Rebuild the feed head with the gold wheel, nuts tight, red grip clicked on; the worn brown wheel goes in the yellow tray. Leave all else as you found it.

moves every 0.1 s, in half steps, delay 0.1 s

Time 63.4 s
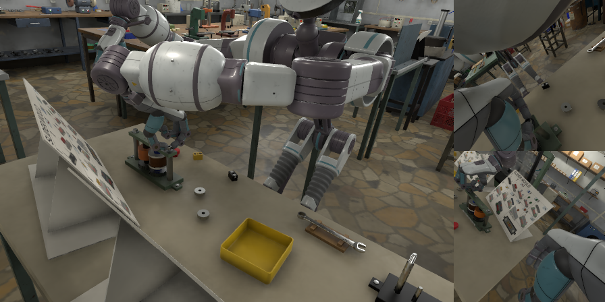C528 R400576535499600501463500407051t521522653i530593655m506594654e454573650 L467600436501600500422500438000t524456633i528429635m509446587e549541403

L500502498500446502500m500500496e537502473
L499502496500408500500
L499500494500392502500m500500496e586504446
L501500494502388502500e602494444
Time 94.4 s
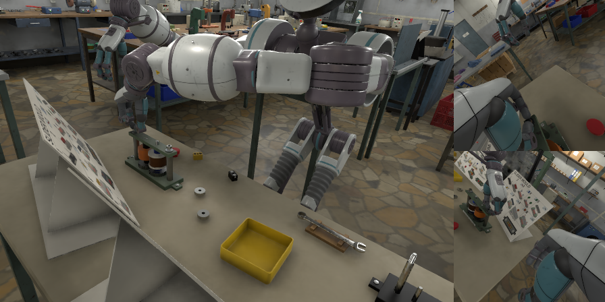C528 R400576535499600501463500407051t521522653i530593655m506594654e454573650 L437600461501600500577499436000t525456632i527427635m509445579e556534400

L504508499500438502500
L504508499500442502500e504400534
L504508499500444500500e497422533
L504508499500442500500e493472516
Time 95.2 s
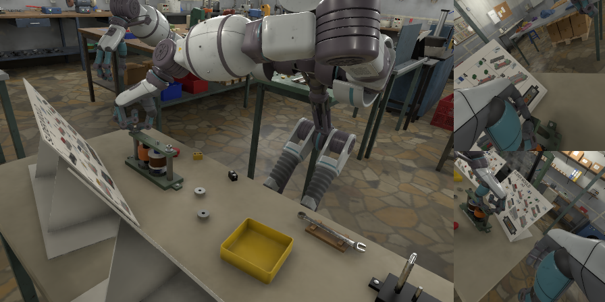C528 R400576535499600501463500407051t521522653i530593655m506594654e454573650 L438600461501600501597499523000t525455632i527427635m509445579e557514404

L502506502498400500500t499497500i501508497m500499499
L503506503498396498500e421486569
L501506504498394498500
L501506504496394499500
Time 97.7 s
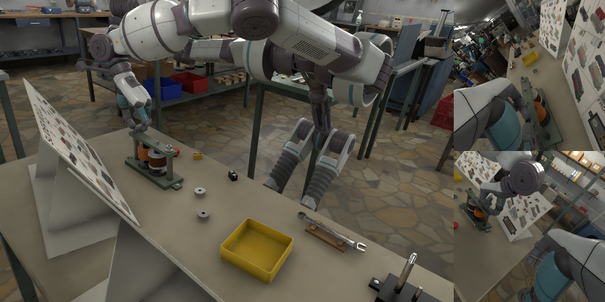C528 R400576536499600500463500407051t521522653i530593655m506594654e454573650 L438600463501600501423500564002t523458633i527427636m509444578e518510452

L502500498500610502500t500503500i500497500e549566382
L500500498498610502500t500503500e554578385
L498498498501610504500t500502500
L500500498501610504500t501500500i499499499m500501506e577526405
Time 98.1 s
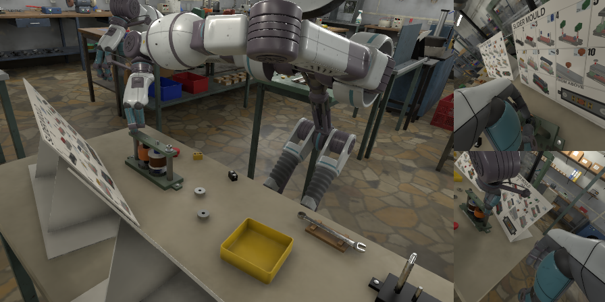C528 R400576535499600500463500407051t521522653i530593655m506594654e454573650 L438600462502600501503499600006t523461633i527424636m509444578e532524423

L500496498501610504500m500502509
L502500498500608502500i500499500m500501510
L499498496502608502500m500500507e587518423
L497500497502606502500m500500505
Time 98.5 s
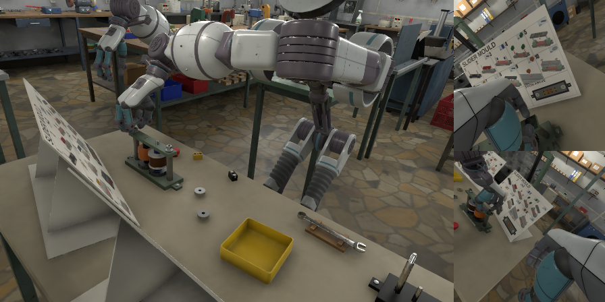C528 R400576535498600500463500407051t521522653i530593655m506594654e454573650 L438600462502600500574499568006t524461633i527423635m509446588e548527407

L497500497503596503500m500500503e568528446
L498502498505586503500m500500502
L498498498504578501500
L498500498502572502500m500500501
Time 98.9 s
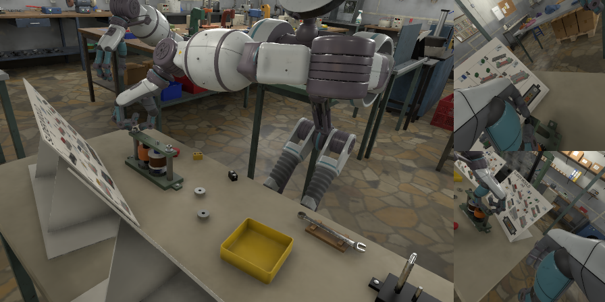C528 R400576535498600500463500407051t521522653i530593655m506594654e454573650 L438600461501600500600499506006t524461633i527423635m509446592e559533398

L496500499502570502500
L496500499504570501500e504548491
L496500499504570501500e490546500
L498502498502570500500e483546506
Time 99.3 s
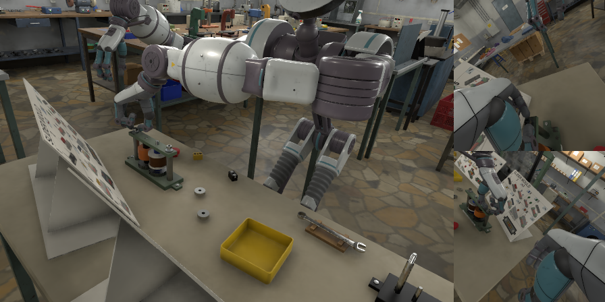C528 R400576535498600501463500407051t521522653i530593655m506594654e454573650 L437600461500600500590500456006t524461633i527423635m509446593e559542396

L496500501500570500500
L497502503500576500500e453554527
L497502503502584498500
L497502505502592498500e426536554
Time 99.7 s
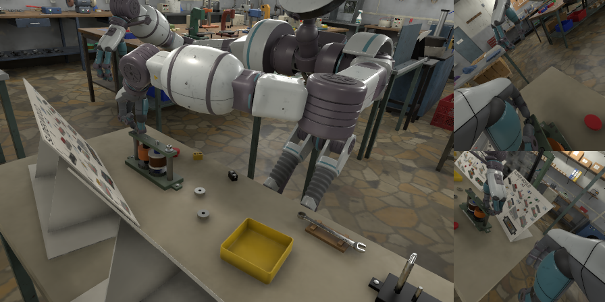C528 R400576535498600501463500407051t521522653i530593655m506594654e454573650 L437600461500600500561500421006t524461633i527423635m509446593e554550399

L497502505500600498500
L497498505500606498500e403506586
L499500506499608496500e403480596
L501500506497608497500e406458601
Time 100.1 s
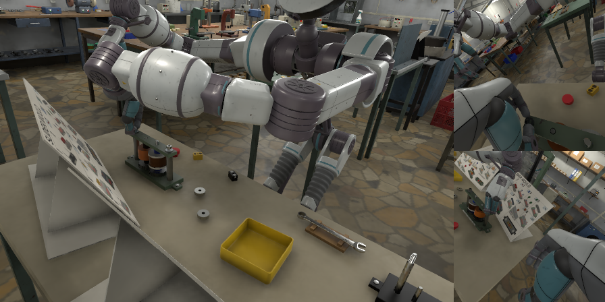C528 R400576535498600501463500407051t521522653i530593655m506594654e454573650 L436600461499600501494501400006t524461633i527423635m509446593e538556412

L501500506497608497500
L501498506498596498500e436472586
L501500506497556497500
L500498500495520497500
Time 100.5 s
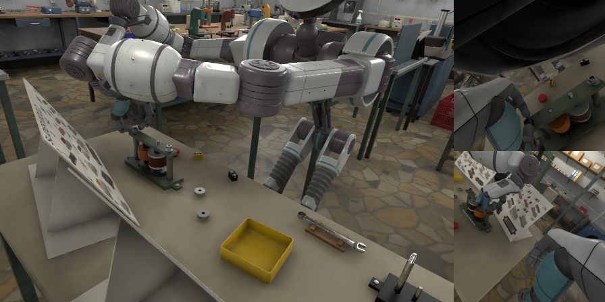C528 R400577535499600501463500407051t521522653i530593655m506594654e454573650 L437600463499600502424501436006t524461633i527423635m509446593e520549432

hold
hold
Lt500498500i500502500
Lt500495500i500505500
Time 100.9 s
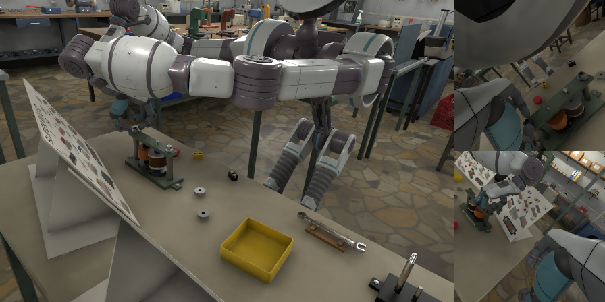C528 R400576535498600501463500407051t521522653i530593655m506594654e454573650 L437600462500600501421501438006t524461633i527423635m509446593e520549434

Le502490500
Lt500496500i501505500
Lt500501500i500501499
Lt501499499i501503498m500500498
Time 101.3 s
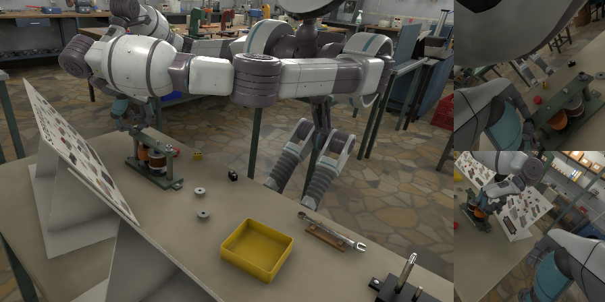C528 R400576535499600501463500407051t521522653i530593655m506594654e454573650 L437600463501600500421501438000t524457633i527427636m509446593e520547434

L500500500t501496497i501504497m500501496
Li501505497
Lt501495498i501506498m500500496
Lm500500496e502492500
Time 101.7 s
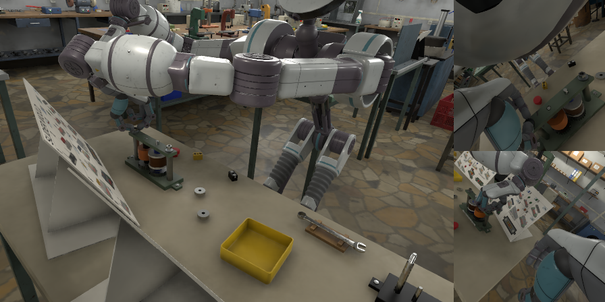C528 R400576535499600501463500407051t521522653i530593655m506594654e454573650 L437600463501600500421501438000t524456632i527428635m509446589e520547434

L500500498500488500500m500500496
L500502498500454500500t501495498i501506497m500500496e525498464
L499504496500420502500i501507497m500500496
L499504494500402502500
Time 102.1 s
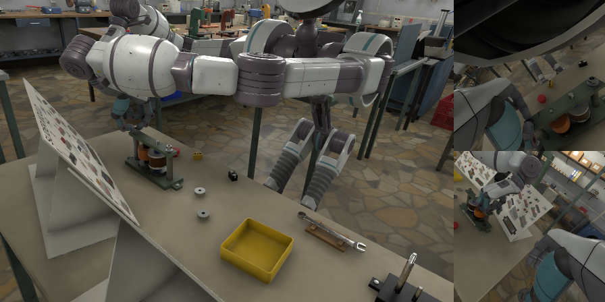C528 R400576535499600500463500407051t521522653i530593655m506594654e454573650 L436600463500600499444499417000t525456632i527428636m509446583e525547426

L501504494502396502500t500495499m500500497
L501504494502394502500e591504405
L501504496502396502500m500499498
L501504496503400503500e595476423
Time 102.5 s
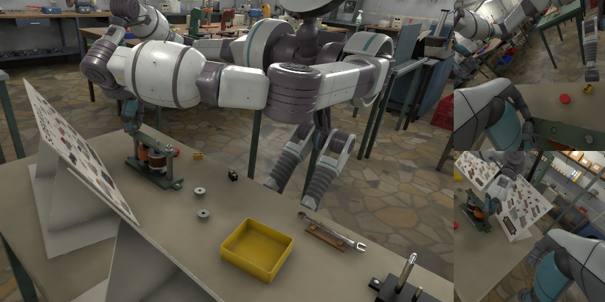C528 R400576535498600500463500407051t521522653i530593655m506594654e454573650 L436600462502600498507498400000t524456632i527428636m509446580e537548412

L503504495505404505500m500498498e586456437
L503504497503412503500
Re500498500 L503504497503420503500e556426475
L503506497503428503500
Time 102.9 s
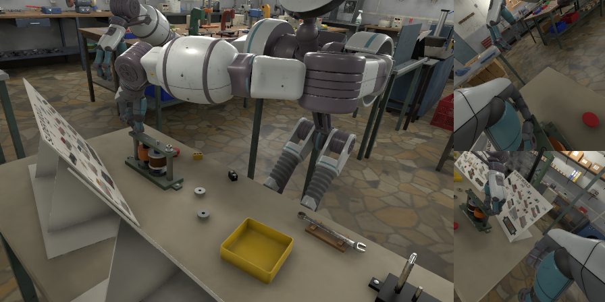C528 R400576535498600500463500407051t521522653i530593655m506594654e454573650 L437600461502600499568498427000t524456632i527428636m509444578e553537401

L503506497501434504500e528408506
L503506497501440504500e517398521
L504506499500442502500
L504506499500442500500e498430529
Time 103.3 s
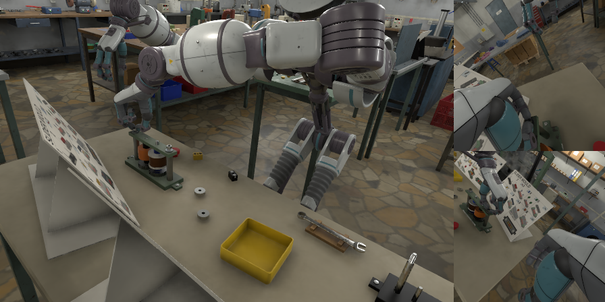C528 R400576535499600501463500407051t521522653i530593655m506594654e454573650 L437600461501600500594500466000t524455632i527428636m509444578e559518402

L504506499500440500500e494482512
L504506499498438502500e491518498
L504506499498430502500e481538496
L504506499498418500500e462526515
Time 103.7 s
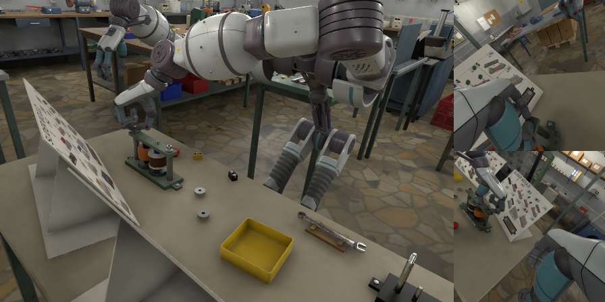C528 R400576535499600501463500407051t521522653i530593655m506594654e454573650 L438600461501600501599499510000t524455632i527428636m509444578e558511405

L502504502498406500500
L503506503498396500500e429478565
L503506503498392498500
L502504502496392499500e415488585
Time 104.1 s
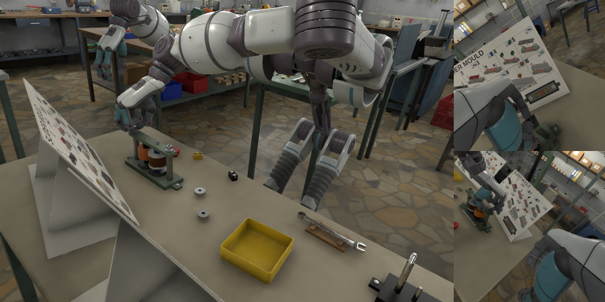C528 R400576535498600501463500407051t521522653i530593655m506594654e454573650 L438600461500600502569498572000t525455632i527428636m509444578e548513412

L501504504496392499500e416532570
L499504504496394499500e418600545
L499504504499394496500e423626540
L501506504499394496500e431584557
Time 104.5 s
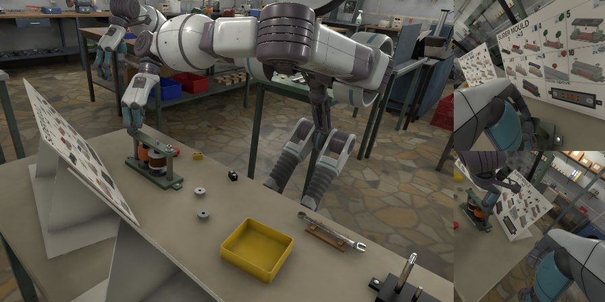C528 R400576535498600501463500407051t521522653i530593655m506594654e454573650 L438600462499600502498498600000t524456632i527428636m509444578e532521424

L499506504497392497500t501496499i501506496e441518575
L499506504497392497500t501498500i500504497m500501502e451472583
L498504502497408497500e463468572
L498504502499438496500m500501503e476470555
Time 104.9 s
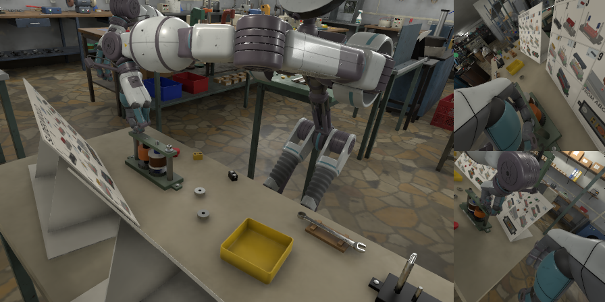C528 R400576535498600501463500407051t521522653i530593655m506594654e454573650 L438600463499600501428499570000t524456632i527429635m509445579e520528437

L501506504501462496500e485440561
L500504502500468498500e488414581
L500502502500468500500t501496499e487420587
L498500500500476500500t501494499e492450565
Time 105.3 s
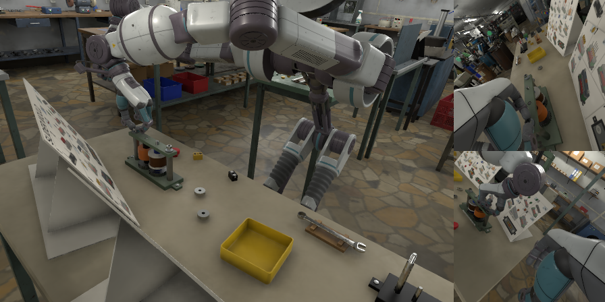C528 R400576535498600501463500407051t521522653i530593655m506594654e454573650 L438600463500600500409500542000t524458633i527429634m509445582e516511455

L498500498500488500500t501493498i501505498m500499499
hold
Lm500499498
hold
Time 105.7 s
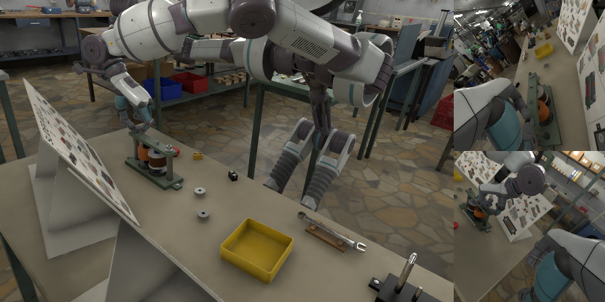C528 R400576535498600501463500407051t521522653i530593655m506594654e454573650 L438600463500600501407500537000t524457633i527429634m509444581e515509459

Lt501497499i501503499
L500500500t500501500i500501500m500500501
L502500500500524500500i500499500e506500482
L502502498502566500500t500501500e521506446
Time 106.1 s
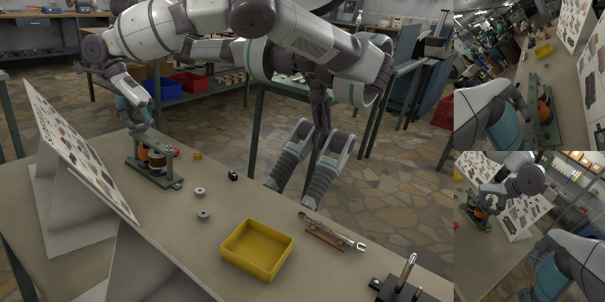C528 R400576535498600501463500407051t521522653i530593655m506594654e454573650 L438600463500600500408500538001t524458633i527429635m509444580e515509459

L502502498502598500500i500499500e533518412
L502500498500608502500t500501500i500499500e541538390
L502498498500610502500t500503500i500498500e547560381
L502498498500610502500i500498499e553578379
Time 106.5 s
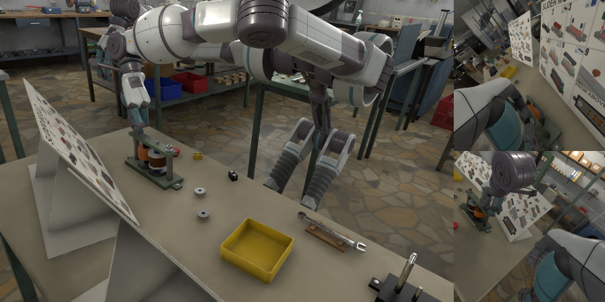C528 R400576535498600500463500407051t521522653i530593655m506594654e454573650 L438600462502600501464500593004t524460633i527426635m509444581e524516437

L500500498501608504500t500501500i499499499e561564390
L499500496501608504500
L499498496501610504500m500501501e578518410
L502498498500610502500i500499501m500501506
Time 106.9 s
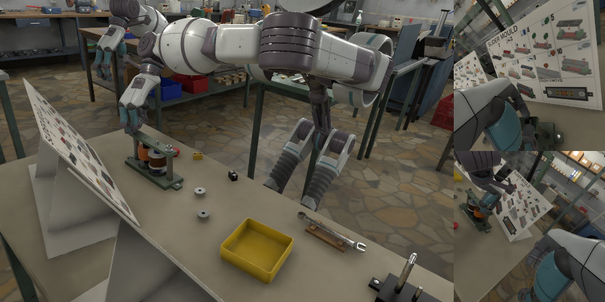C528 R400576535499600500463500407051t521522653i530593655m506594654e454573650 L438600462501600500542499591006t524461633i527425634m509444581e538525416

L501500496502608502500m500501507e584524419
L497500497503606503500m500501506e584520428
L497500497503600503500m500500503
L499500496502590502500m500500503
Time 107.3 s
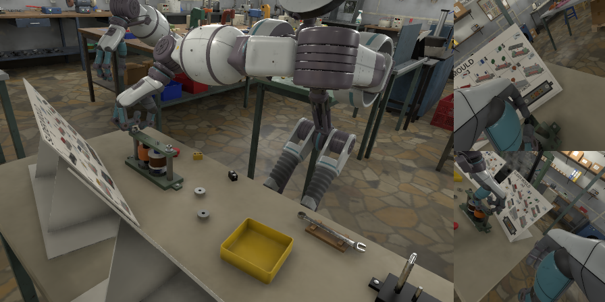C528 R400576535498600500463500407051t521522653i530593655m506594654e454573650 L438600461501600499590499544006t524461633i527424635m509446588e550528405

Re500500502 L500502498504582501500m500500503e547534463
L496500499504576501500m500500503
L495500497504572501500
L497500497504570501500
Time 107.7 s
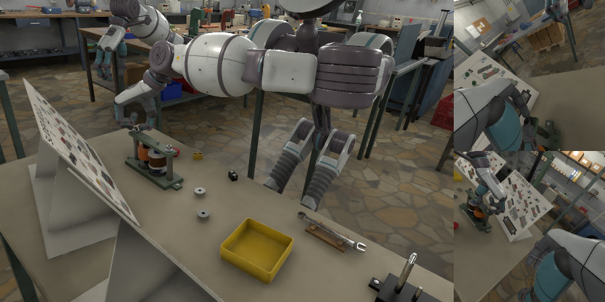C528 R400576535498600501463500407051t521522653i530593655m506594654e454573650 L438600462501600499599499486006t524461633i527424635m509446591e559534398

L498500498504570501500m500500501e499550494
L498502500502570500500e483540506
L496500501502570500500
L496500501502572498500
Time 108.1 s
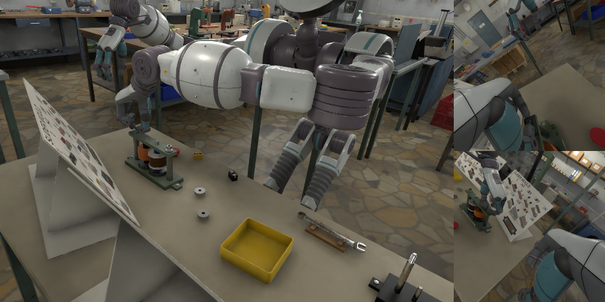C528 R400576535498600501463500407051t521522653i530593655m506594654e454573650 L437600461499600499575500434006t524461633i527424635m509446592e557546397

L496504501502580498500e448554532
L497502503502588498500
L497502503502596498500e416528564
L497500505500604498500
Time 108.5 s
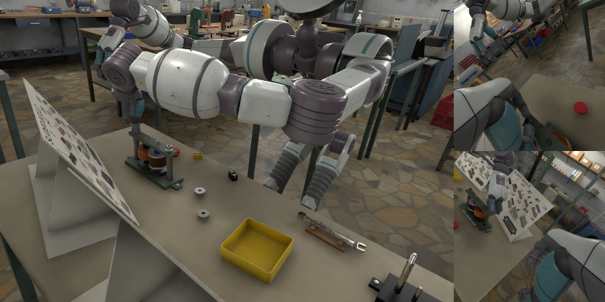C528 R400576535498600501463500407051t521522653i530593655m506594654e454573650 L436600461499600500521501402006t524461633i527424635m509446592e544555406

L499500506499608496500e404490592
L501502506499606496500e407462595
L499498506497606497500
L501496504495606497500e421466602
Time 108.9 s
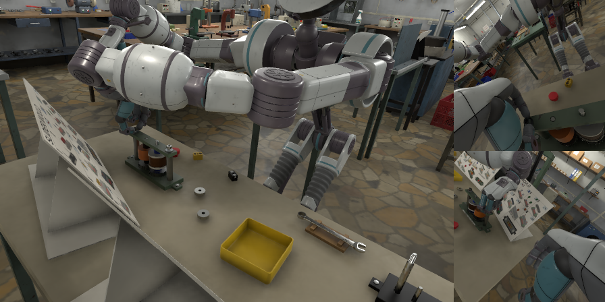C528 R400576535499600501463500407051t521522653i530593655m506594654e454573650 L436600462499600502455501411006t524461633i527424635m509446592e530553419

L501498506497574497500
L500496502497530497500
hold
hold
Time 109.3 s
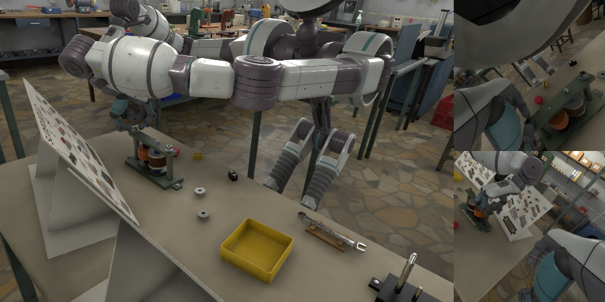C528 R400576535499600501463500407051t521522653i530593655m506594654e454573650 L437600463500600501422501438006t524461633i527424635m509446592e520549433

Lt500499500i500501500
Lt500495500i500504500
Li500505500e500488500
L500500500500502500500t500496500i501505500
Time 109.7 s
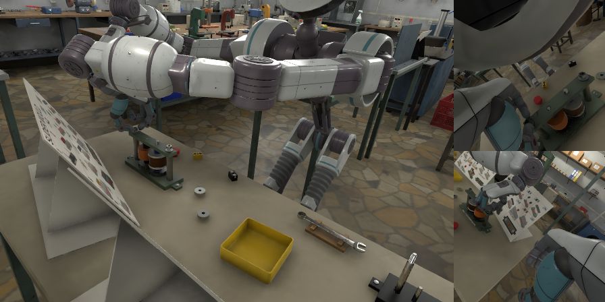C528 R400576535499600501463500407051t521522653i530593655m506594654e454573650 L437600463501600501422501438001t524458634i527427636m509446592e520548433

Lt500501499i500501499
Lt500498498i500502498m500500499
Lt501496497i501504497m500501496
Lt501496498
Lt500497499i500503499m500500496
